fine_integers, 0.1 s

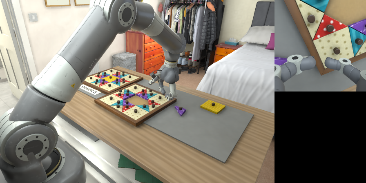R 719 18 71, 7 14 -99, 44 88 16, 16, tips 0 -21 158, 30 122 160, 0 19 160, -30 123 159. Base. Camera -46 -461 533, 67 59 -44, 66 -75 -1
71854,1806,7084,7060,30131,2408,1634,0,-2102,15786,3034,12159,15984,0,1862,16037,-3034,12250,15901,0,0,0

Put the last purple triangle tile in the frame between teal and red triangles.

72128,-3389,7012,8302,29777,2313,1634,0,-2116,15787,3034,12487,15730,0,1875,16029,-3034,12523,15629,0,0,5
